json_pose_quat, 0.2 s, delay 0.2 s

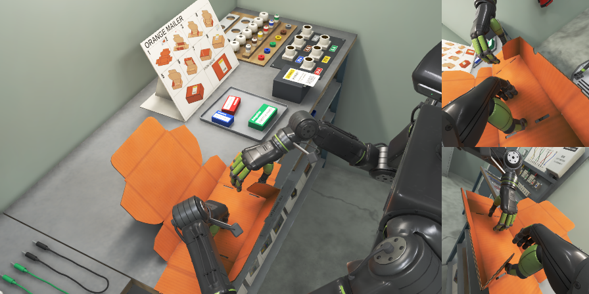R 443 -87 888, 19 23 -95, 63 71 30, 47, tips 14 15 125, 21 77 125, 4 77 125, -12 77 122, -27 80 109. L 463 65 837, 1 0 -100, -7 100 0, 57, tips 15 -10 124, 21 -82 125, 4 -81 125, -12 -83 122, -28 -85 109. Base. Camera 119 696 1797, 34 -66 -67, -89 -46 0
{"right": {"position": [0.443, -0.087, 0.888], "rotation": [0.049, 0.351, 0.924, 0.143], "gripper": 0.047, "thumb": [0.014, 0.015, 0.125], "index": [0.021, 0.077, 0.125], "middle": [0.004, 0.077, 0.125], "ring": [-0.012, 0.077, 0.122], "little": [-0.027, 0.080, 0.109]}, "left": {"position": [0.463, 0.065, 0.837], "rotation": [0.006, -0.036, 0.999, -0.001], "gripper": 0.057, "thumb": [0.015, -0.010, 0.124], "index": [0.021, -0.082, 0.125], "middle": [0.004, -0.081, 0.125], "ring": [-0.012, -0.083, 0.122], "little": [-0.028, -0.085, 0.109]}, "base": [0.000, 0.000, 0.000]}

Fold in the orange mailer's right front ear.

{"right": {"position": [0.403, -0.048, 0.863], "rotation": [0.024, 0.354, 0.932, 0.071], "gripper": 0.044, "thumb": [0.016, 0.018, 0.124]}, "left": {"position": [0.462, 0.068, 0.825], "rotation": [0.003, -0.036, 0.999, 0.000], "gripper": 0.054, "thumb": [0.015, -0.012, 0.124], "index": [0.021, -0.081, 0.125], "middle": [0.004, -0.082, 0.126], "ring": [-0.012, -0.082, 0.121]}}
